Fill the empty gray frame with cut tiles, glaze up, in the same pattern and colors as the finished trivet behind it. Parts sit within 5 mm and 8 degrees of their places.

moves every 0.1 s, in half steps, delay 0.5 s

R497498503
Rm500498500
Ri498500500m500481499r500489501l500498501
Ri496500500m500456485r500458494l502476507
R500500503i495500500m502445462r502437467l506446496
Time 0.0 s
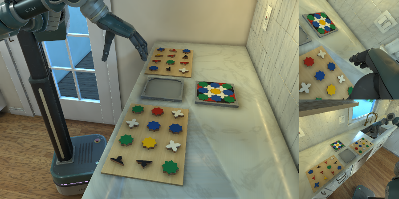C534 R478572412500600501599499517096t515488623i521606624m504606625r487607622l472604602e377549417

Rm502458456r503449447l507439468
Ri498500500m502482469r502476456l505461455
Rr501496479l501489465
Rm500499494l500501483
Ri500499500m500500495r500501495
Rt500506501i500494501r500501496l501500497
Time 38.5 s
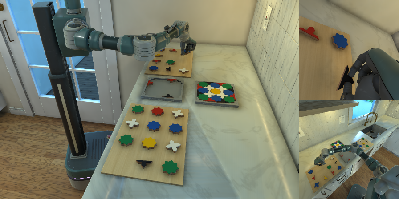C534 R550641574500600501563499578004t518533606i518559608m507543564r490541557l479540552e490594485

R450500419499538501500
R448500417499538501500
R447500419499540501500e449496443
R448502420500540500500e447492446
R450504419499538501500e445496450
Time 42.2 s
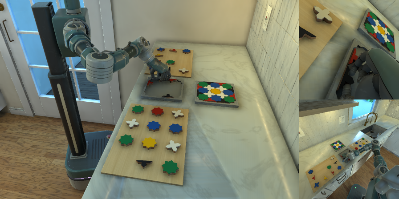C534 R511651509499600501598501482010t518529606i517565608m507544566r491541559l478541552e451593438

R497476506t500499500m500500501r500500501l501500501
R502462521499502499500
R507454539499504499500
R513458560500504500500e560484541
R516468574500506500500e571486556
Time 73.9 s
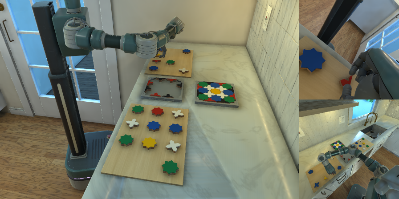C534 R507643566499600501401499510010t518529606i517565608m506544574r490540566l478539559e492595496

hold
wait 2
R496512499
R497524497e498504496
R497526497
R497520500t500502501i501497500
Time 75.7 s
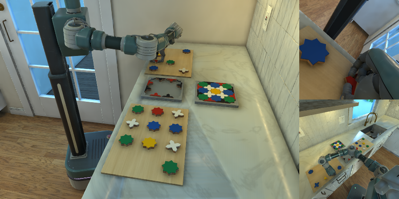C534 R506651567500600501400500507006t518531606i518560607m506543574r490540566l478539559e492598498

R502462483500512500500m500500497r500500497l500500498
R508450464499522499500
R514452446499530499500t500506497i501494497m500500497r500501497l500501498
R518464433500538500500e481486426
R522478420500546500500e472486412
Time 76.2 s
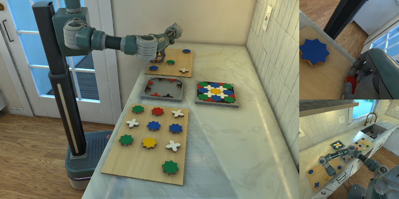C534 R506651566500600501400499507004t518533606i518560608m506544569r490540561l479540555e492598498

R524486408500552500500m500501498r500501499l500501499
R525494404500556500500
R525498404500556500500
R527500405500556500500r500501499e445500418
R528498404500556500500e445494423
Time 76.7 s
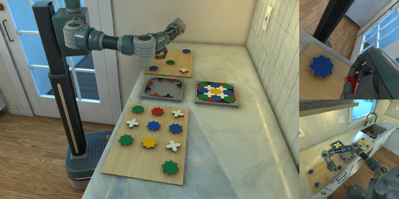C534 R509641556500600500404500528004t518533606i518560608m506544564r490541558l478540552e489594485

R528498404500556500500e442494430
R525500404500556500500e445500439
R527498405499556499500e441498443
R525504404499556499500e447500451
R528504404499554499500e449498458
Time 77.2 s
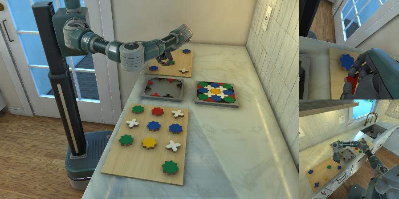C534 R517639530500600501429499571004t518533606i518560608m506545563r490542557l478541551e477593461

R527510405500554500500e452498464
R523514418500548500500
R518520433500540500500
R515524448499530499500
R510522463499522499500
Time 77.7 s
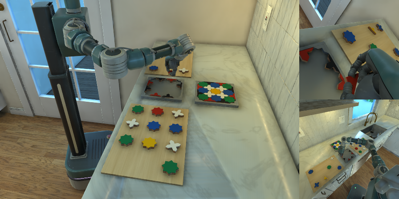C534 R524639504500600500474500596004t518533606i518560608m506545563r490542556l478541551e462592445

R505518483499512499500
R500512497
R497506503
hold
hold
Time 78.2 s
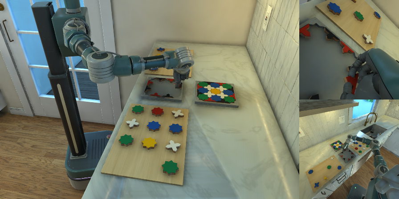C534 R531644483500600500513500599004t518533606i518560608m506545563r490542556l478541551e452593438

hold
R496502502
R496506502503502500500
R496512502
R499514501
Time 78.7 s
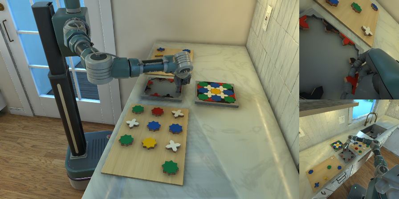C534 R531647480500600500519500598004t518533606i518560608m506545563r490542556l478541551e451593438

R499512501
R497508503t501504499i501495498r500501500
R497504503t500501499i500498499
Rt500499500i500501500r500499500
Rt500498500r500499500
Rt500497501i500502500
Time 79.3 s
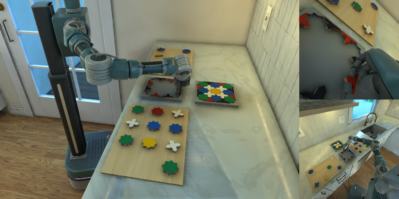C534 R531650480500600501520499598004t518533606i518560608m506545563r490542556l478541551e450594437

Rt500497501i500502500
Rt500498500i500502500
Rt500500499i500502500m500499505r500498502l500499503
Rm500499506r500499506
Ri499501500m500500506r500500505
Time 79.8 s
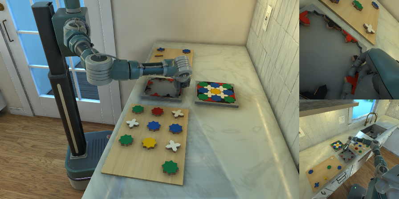C534 R531651480500600501520499598006t518532606i518561608m506545563r490542556l478541551e450594438

Rt499500500m500500506r500500504l501498503
Rm500500506l501498503
Rm500500502r499500502l501499503
Rm500500502r499500502
R496488502r500500502l500500502
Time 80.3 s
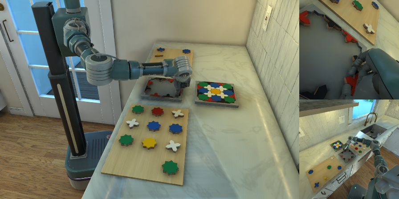C534 R531651480500600501520499598009t518530606i518564608m506544566r491540559l478541554e450594438

R493476499t500497500i500503500r500500502
R483460489499498499500t499492501i499508499m500500501r500500502
R466452477497494500500t498488502i498513500l500500501
R450456465500492500500t498489502i498511500
R439466458500492500500t499493500i499507500
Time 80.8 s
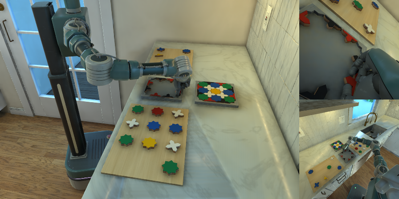C534 R531651480500600501520499598009t517530606i518564608m506544573r490540564l479539557e450594438

R428480448500490500500
R419488443499488501500
R415496439499486501500
R414498440500486500500
R415502439500488500500
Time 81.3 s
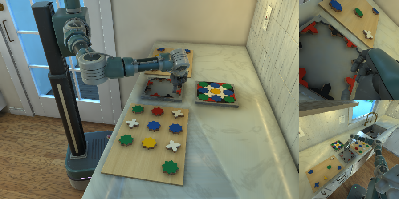C534 R525642476501600500516499599026t516518608i516576608m506543574r490540566l478539559e445592434

R417506440500488503500
R425510445500488503500e442496493
R437514456500490500500e452500494
R453516468500494500500
R466516477500496500500
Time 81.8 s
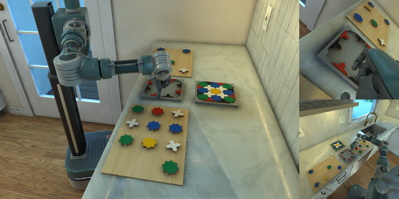C534 R505639461501600500506500600031t515515607i516579608m506543574r490540566l478539560e426589428

R481514488
R493510496499498501500
R499506501
hold
hold
